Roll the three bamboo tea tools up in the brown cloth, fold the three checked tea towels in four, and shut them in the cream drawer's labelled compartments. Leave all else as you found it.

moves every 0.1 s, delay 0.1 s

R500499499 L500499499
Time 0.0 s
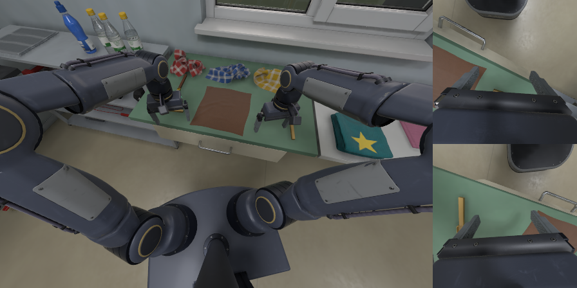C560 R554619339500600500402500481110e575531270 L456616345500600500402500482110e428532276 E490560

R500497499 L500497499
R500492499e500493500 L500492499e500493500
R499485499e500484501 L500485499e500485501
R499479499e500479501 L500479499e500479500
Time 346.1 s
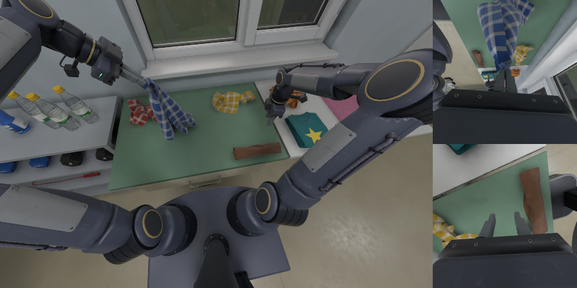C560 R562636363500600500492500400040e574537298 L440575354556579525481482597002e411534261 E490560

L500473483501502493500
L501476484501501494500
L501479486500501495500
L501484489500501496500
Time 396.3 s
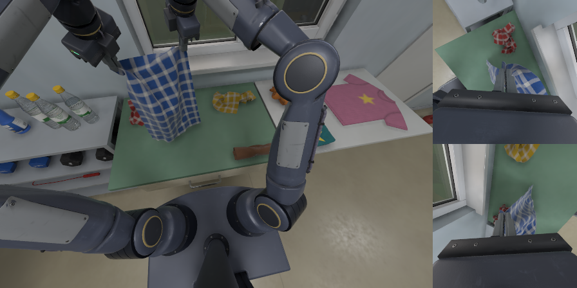C560 R471564381479591536546542422002e539540313 L424564354479591536540474588002e417532260 E490560

hold
R502498501501501500500 L500499501501500500500
R502497503502501501500 L498499503
R502496506502502501500 L496498506502500500500
R503496507502502501500 L495498508503500500500
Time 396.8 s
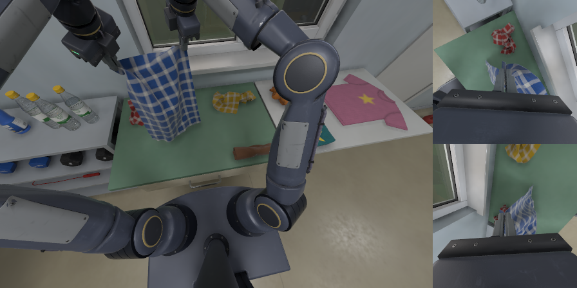C560 R471564382478590537545543422002e539540313 L424564355479590537540474588002e417532260 E490560

R504496508502502501500 L495498509503500500500
R504495508502503501500 L495497509503501500500
R504494509503503502500 L494497510504501500500
R503495508503503502500 L494498510
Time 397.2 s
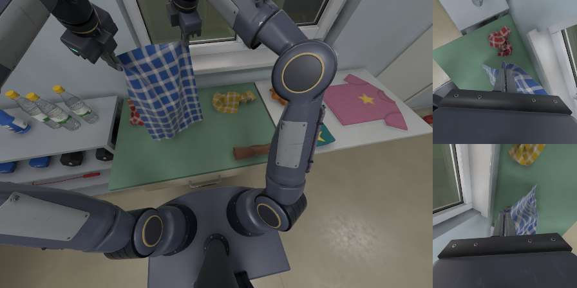C560 R473562386479589540542546422002e539541314 L421563359479589540540470587002e417532262 E490560

R504495508 L495498509503500501500
R503496507502502501500 L496498508503500501500
R502497504 L497499504
R502497502 L498498502501500500500
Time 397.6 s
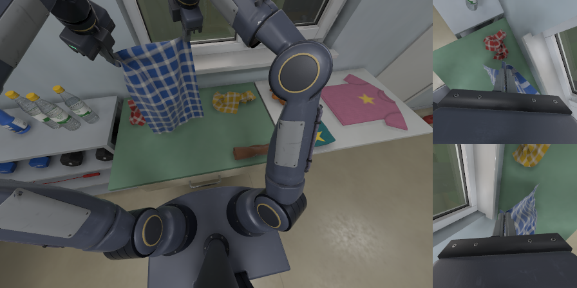C560 R474560390478587544538549422002e538541314 L419563363478587544541467585002e417533263 E490560

R501499501501501500500 L500499501501500500500
hold
R501500499 L501501499
R501501498
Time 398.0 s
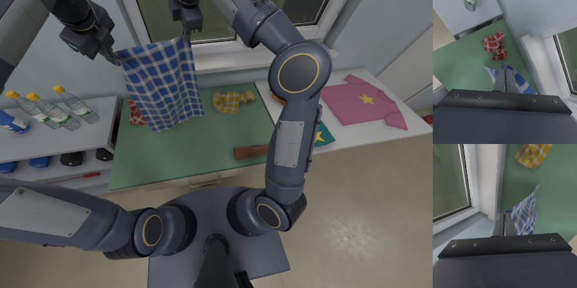C560 R474560391479587545537550422002e538541314 L418563364478587545540466585002e416533264 E490560

R501502499 L500501498
R501502498 L501502498
R502504496499500500500 L502505496499500499500
R504507493498500499500 L504507492498500499500
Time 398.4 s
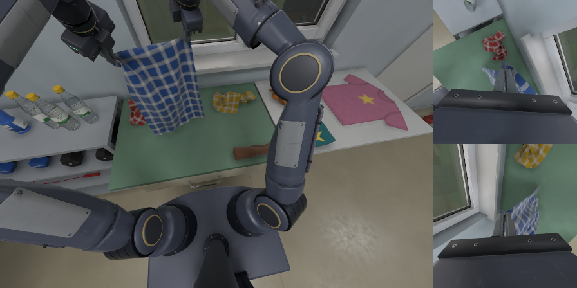C560 R474561391479587545537550422002e539541314 L418564364478587545540466585002e416533263 E490560

R506511488496500499500 L506510488497500499500
R508513484495500498500 L508513484496500498500
R509514482495500498500 L509514482495500497500
R509516481495500497500 L508515481495500497500
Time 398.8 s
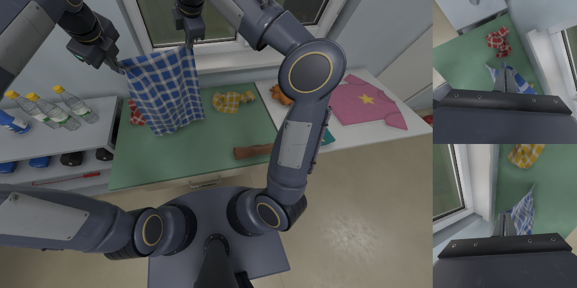C560 R476566386480589541538545420002e542540313 L421569360480589541540469586002e416532260 E490560

R510516481495500497500 L509517482495500498500
R509517481495500498500 L509517481495500498500
R510518481495500498500 L509518480494501498500
R510519480494500498500 L509519480494500498500
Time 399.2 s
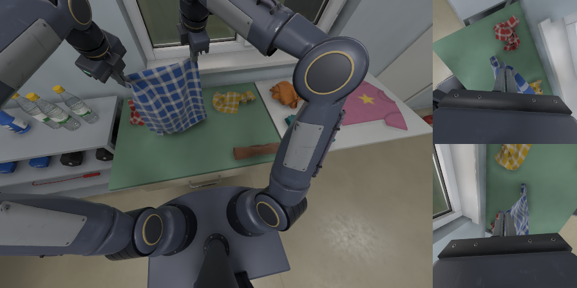C560 R480573379484592534540538417002e548537310 L424576352484592534539474589002e416532256 E490560

R510520479494500498500 L510520479495500497500
R510520478495500497500 L510520479495500497500
R511521477495500497500 L510521477495500498500
R510521478494500498500 L510522478494500498500
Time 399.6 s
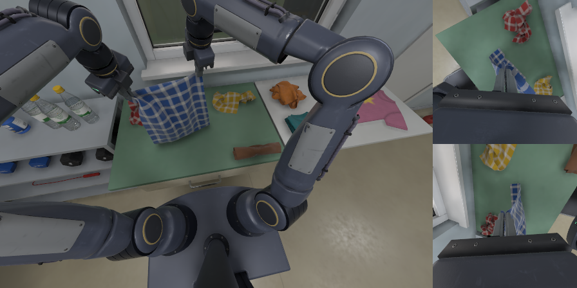C560 R484582370487595527541530414002e552536306 L428585344487595527538479590002e417531252 E490560

R510521479494500498500 L510521479495500497500
R511522479495500497500 L510521479495500497500
R510521478495500497500e510499496 L510521478495500498500
R511523476495500498500 L511523476495500498500
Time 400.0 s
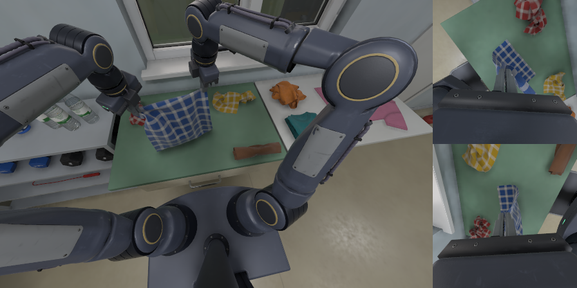C560 R488591361490598520542522412002e557535303 L432594335491598520537485592002e417531248 E490560

R512525476495500498500 L512525475495500498500
R512526475495500497500 L512526475494500497500
R512527474494500497500 L512527474494500497500
R512527474494500498500 L512527474494500498500
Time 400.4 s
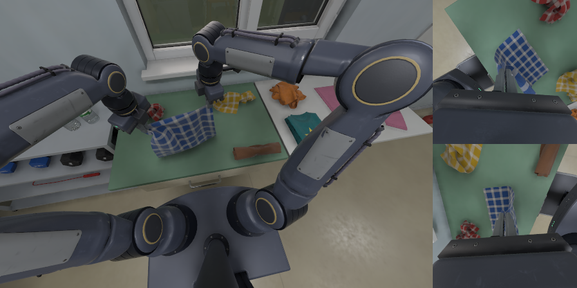C560 R493603351494599512543514411002e560534301 L437606325494599512537491593002e418531245 E490560

R512525475495501498500 L512525475495500498500
R511524476495500498500 L511524477495500498500
R510521479496500498500 L509521479496500498500
R509518482496500498500 L508518482497500498500
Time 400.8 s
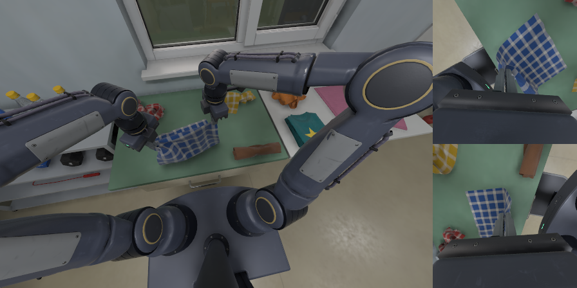C560 R498614341497600505543505410002e563534298 L442617315498600504536497593002e418531243 E490560

R506513486497500498500 L506514486497500499500
R505510490498500499500 L505510490498500499500
R503505494 L503505494
hold
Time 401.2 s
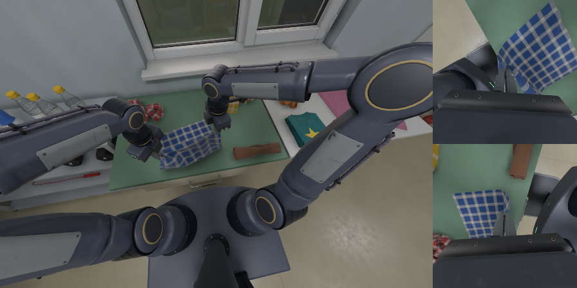C560 R501621335500600501543501410002e563533297 L445624309500600500536500593002e418531243 E490560

R500499499
hold
hold
hold
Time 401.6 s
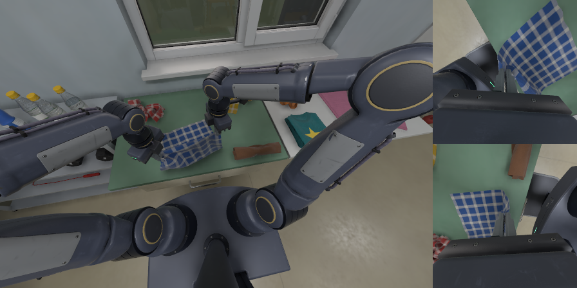C560 R501621335500600500543500410002e564533297 L445624308500600500536500593002e418531243 E490560

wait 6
R499502503 L499500504499503500500
R498505508 L497502510499505500500
R497507513 L495504516500507500500
R496508515 L494504520501509500500
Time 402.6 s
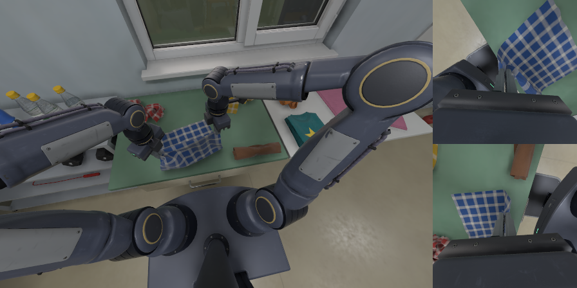C560 R500623337500600500543500410002e563534299 L444625311500600499541500591002e417531246 E490560

R495510517 L493504522500510501500
R495512519 L493505524500511501500
R495512519 L493506523500511500500
R495512519 L493507523501511500500e492507523
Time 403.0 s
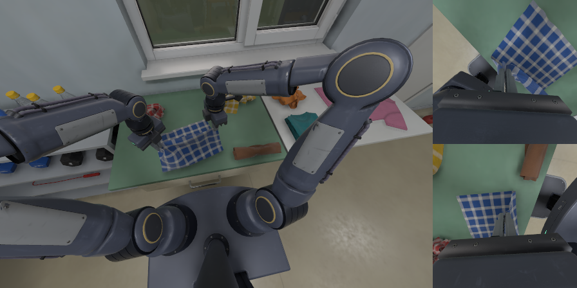C560 R498628345500600500543500410002e559537306 L441627321500600499555501584002e416532256 E490560

R494512519 L493508523501511500500
R494513518 L493509522500510500500
R495514518500500500500 L493511521500510500500
R495515519 L493513522501510500500
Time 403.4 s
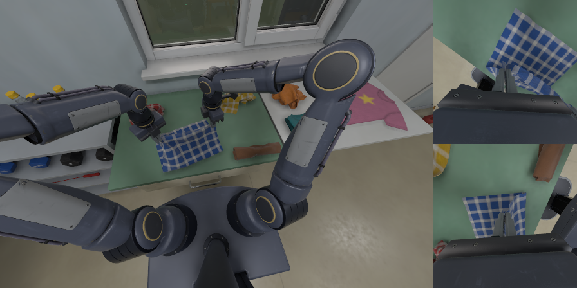C560 R495633354500600500543500410002e555541314 L438631331500600499567500574002e412535266 E490560

R494515518 L493514522501510500500
R494516518 L493515522500510500500
R494516517 L494516520500508500500
R494516516 L494516519501507500500
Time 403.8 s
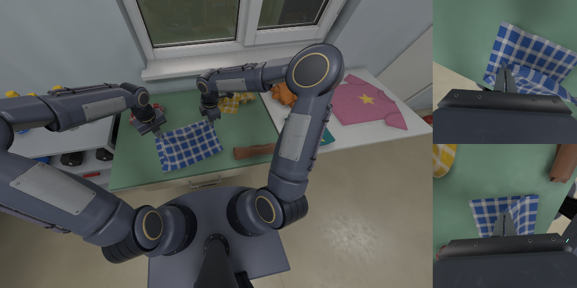C560 R492640362500600500543500410002e551546321 L435638341500600499577500563002e410540277 E490560

R494515515 L494516518501506500500
R494515515 L493516518500505500500
R494516516 L493517517500505500500
R494517516 L493518517501504501500
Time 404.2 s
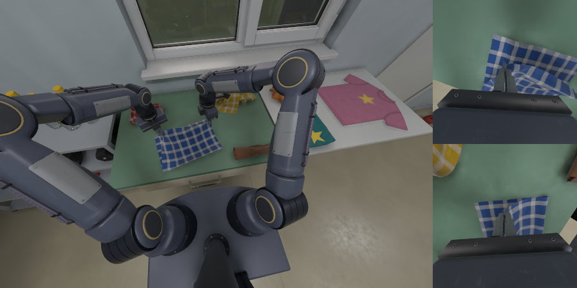C560 R490647369500600500543500410002e547552327 L432645349500600499582500557002e408545285 E490560

R495516514 L494518516501504501500
R495514511 L495517514500503500500
R496514508 L496516510500503500500
R497513506 L497514506
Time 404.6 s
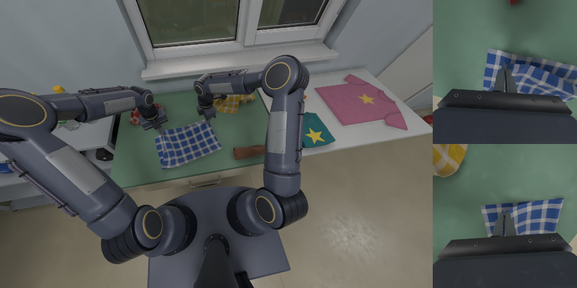C560 R487654375500600500543500410002e543558332 L429653356500600499585500552002e406551293 E490560

R499511503 L499512503501502500500
R501510500 L500512501501502500500
R501510499 L500511500500502500500
R500510499 L500511499500502500500
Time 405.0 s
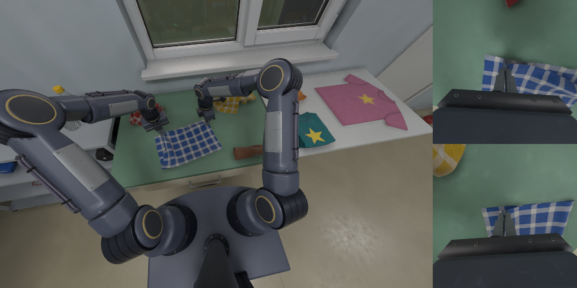C560 R487660376500600500543500410002e541561335 L428659357500600500587500550002e406555297 E490560

R500509500 L500510500
R500507500 L500509500500501500500
R500505499 L500506500
R500504499 L501504499500501500500
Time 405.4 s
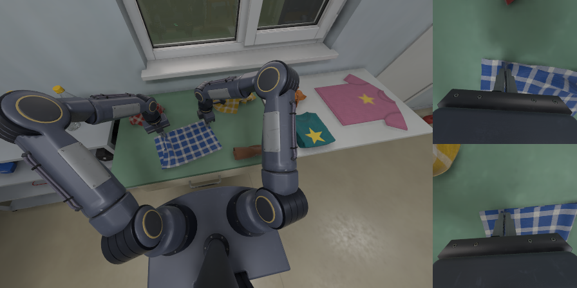C560 R486663376500600500543500410002e540563336 L428663358500600500588500548002e405557299 E490560

hold
hold
R501499499
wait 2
R500501499 L500501500
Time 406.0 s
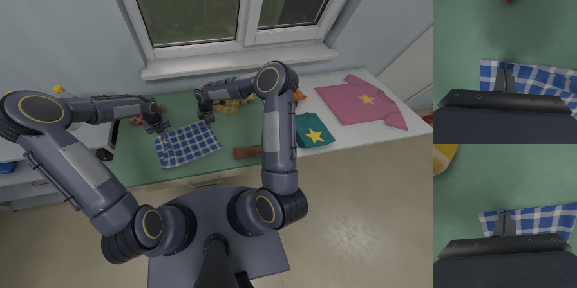C560 R486664376500600500543500410002e540564336 L428664358500600500588500548002e405558299 E490560

R500503499 L500503500
R501503499 L500504499
R501502500500500500510 L500503499500500500510
R500501500500500500505 L500501499500500500505
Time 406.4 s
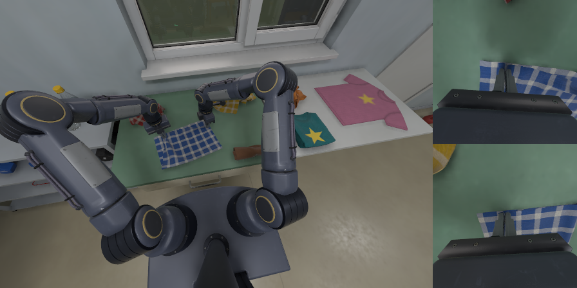C560 R486665376500600500543500410002e540564337 L428665358500600500588500548002e405559300 E490560

R500501500500500500509 L499500499500500500509
R500500501 L498500498
R500500502500500500511 L498500497500500500505
R499501502 L498500497
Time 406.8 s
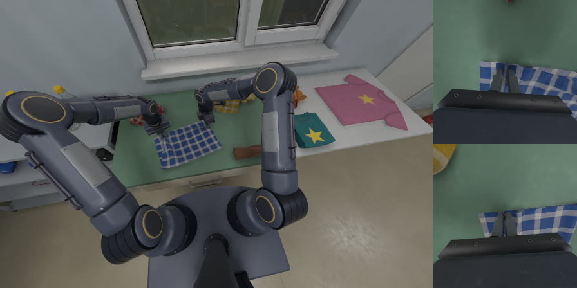C560 R486666377500600500543500410005e540565337 L428666358500600500588500548012e405559300 E490560

R499500502500500500512 L497500498500500500514
R499500502 L497500498
R499501502500500500505 L497500498500500500506
R498500502 L497500497
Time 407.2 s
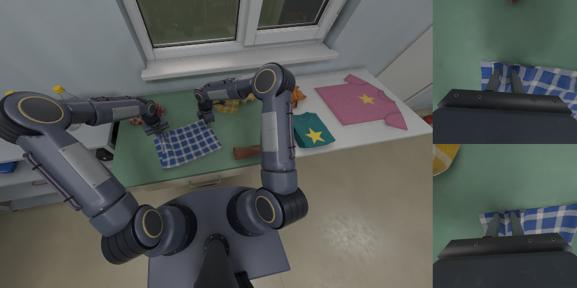C560 R486666378500600500543500410022e539565338 L426666357500600500588500548023e404559299 E490560

R498500502500500500506 L497500497500500500506
R499500502 L497500497
R499500502500500500506 L498500498500500501506
R499500502 L498500498
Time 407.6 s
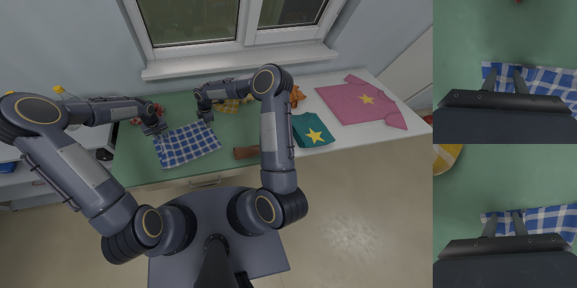C560 R485666379500600500543500410033e538566338 L425666356500600500588500548034e403558298 E490560

R499500502500500500505 L498500498500500500506
R499500502 L497500498
R499500502 L498500498
L498500498
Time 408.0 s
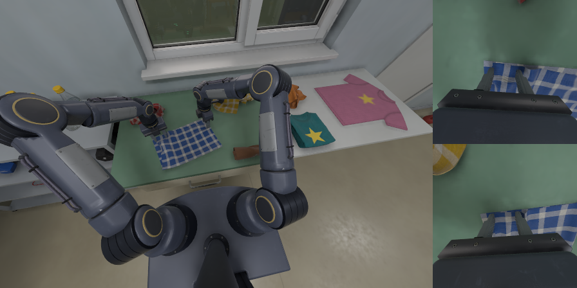C560 R484666380500600499543499410043e538567339 L424666355500600500588500548046e403558298 E490560

hold
L500500499
L500499499
R501496500 L500495499
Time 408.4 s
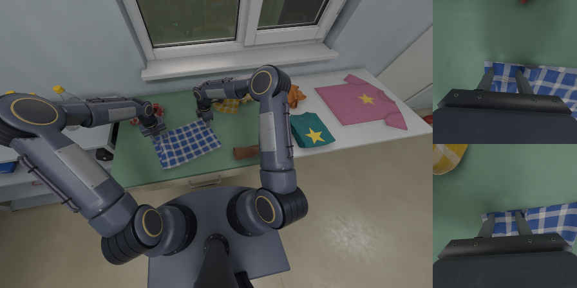C560 R484666381500600500543500410043e537567339 L423666355500600500588500548046e403558297 E490560

R501490500 L501490499
R500483499 L501483500
R500479499 L501479500
R500481499 L501481500
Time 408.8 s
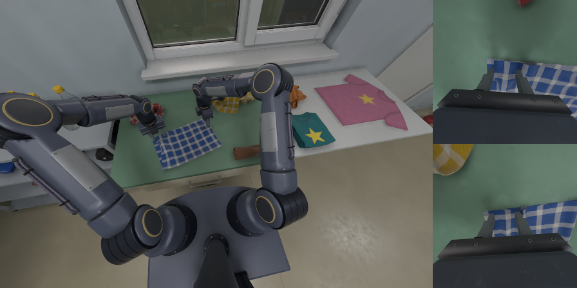C560 R484661381500600500543500410044e538566337 L423661355500600500588500548046e403556296 E490560

R501486499 L501486499
R501492500 L501492499
hold
R500500499
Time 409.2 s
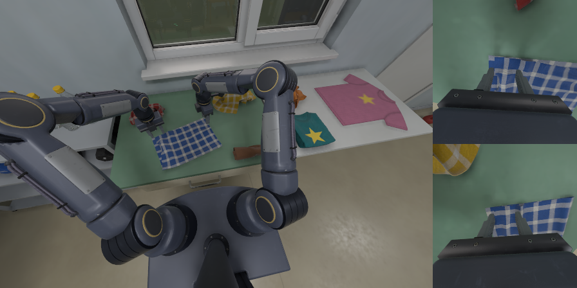C560 R484656381500600500543500410044e539563336 L423656355500600500588500548046e404553293 E490560

hold
R500499498 L501499499500500500496
R500498495501503500500 L503499501
R500497492501506500500 L505499503
R500497489500509500500 L508498504
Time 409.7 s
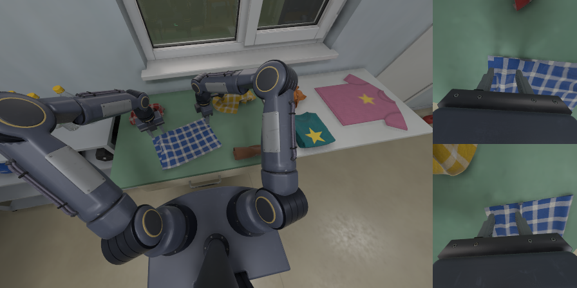C560 R484656379500600500540500408044e539562335 L424656356500600500588500548046e404553293 E490560

R500496486500512500500 L510498506
R500495483500514500500 L512498507
R499494481500515500500 L513498508
R499494480500516500500 L514497508501501500500
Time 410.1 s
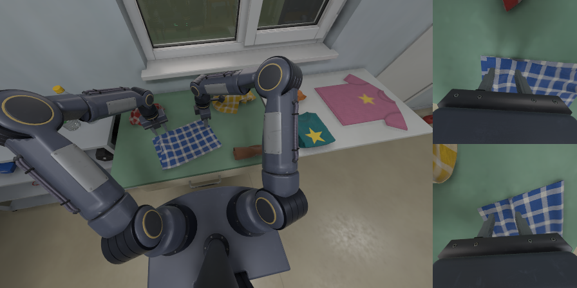C560 R484654373500600500523500403044e539558332 L428655359500600500588500548042e406554296 E490560

R499494479500517500500 L514497508
R498494478500518500500 L514497508
R498494477500519500500e500490490 L514498508
R498495478500518500500e500491491 L514498508
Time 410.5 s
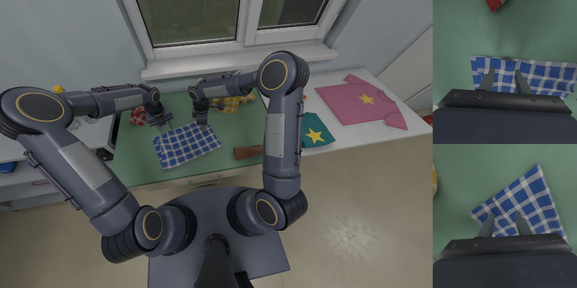C560 R483652364500600500497500400044e538552327 L434654362500600500588500547042e408555299 E490560

R498496479500518500500 L514498507
R497497479500518500500 L512498506
R496498480500517500500 L511499504
R495499481500517500500 L510500503
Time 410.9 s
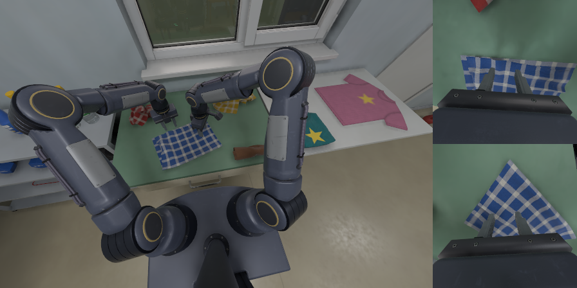C560 R482650355500600500470500405044e537548322 L440654366500600500588500547042e411557303 E490560

R495500482500516500500 L508500503
R492501480500517501500 L508500502
R491502479500519500500 L508501501
R490503478500519500500 L509502502
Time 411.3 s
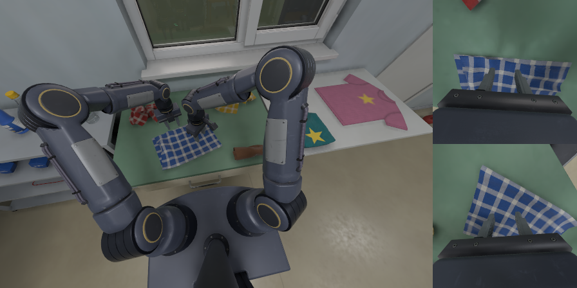C560 R479651347500600500446500416044e534545318 L443654367500600500588500547042e413558305 E490560

R489505478500519500500 L509503502
R489505480500518500500 L508503501
R489506480500517500500 L507503501
R489506481500516500500 L506504502
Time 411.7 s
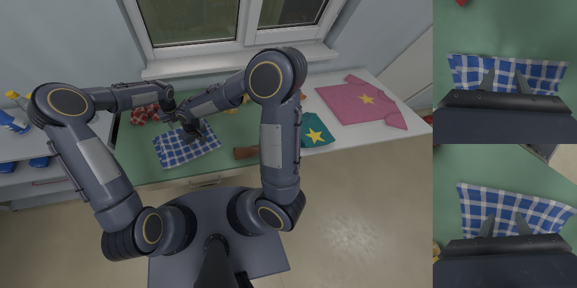C560 R474653338500600500425501434044e528543314 L447656368500600500588500547042e415559307 E490560

R491506485500514500500 L506504501
R492506487500512501500 L505504501
R495507490500509501500 L504504500
R497506494500505500500 L502504500
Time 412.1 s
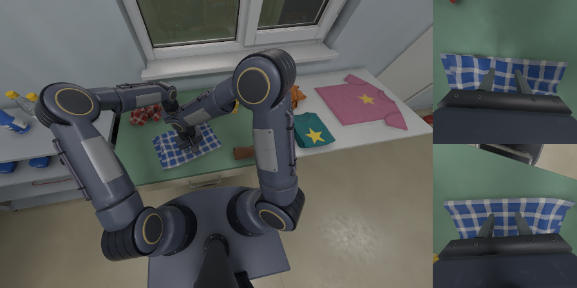C560 R470656332500600500413500450044e522542311 L449658369500600500588500547042e417560309 E490560

R499506497500502500500 L501505499
R499507498 L501506499
R500508499 L501506499
R501509500500500500500 L500506499
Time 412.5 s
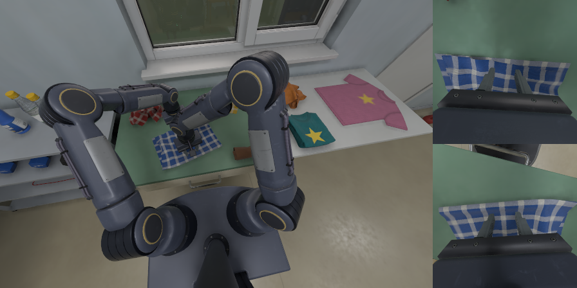C560 R469659331500600500412500453044e519543311 L449661369500600500588500547042e417561310 E490560

R501509500 L500506499
R501507499 L500506500
R501506499 L501505500
R500505499 L501504499
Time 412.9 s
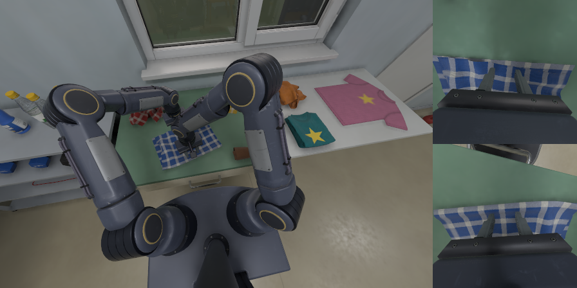C560 R469663331500600500412500453044e517545312 L449663369500600500588500547042e417562311 E490560

R500504499 L501503499
R500503499 L500503499
R501503499 L500503499
R501502500 L501502499
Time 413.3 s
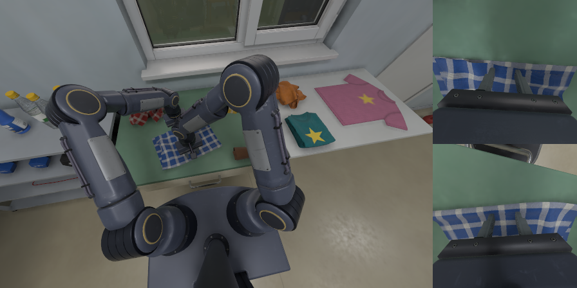C560 R469665331500600500412500453044e516546313 L449665369500600500588500547042e417563311 E490560

R501502500 L501501500
R500502499 L501501500
hold
R501501499 L501501499
hold
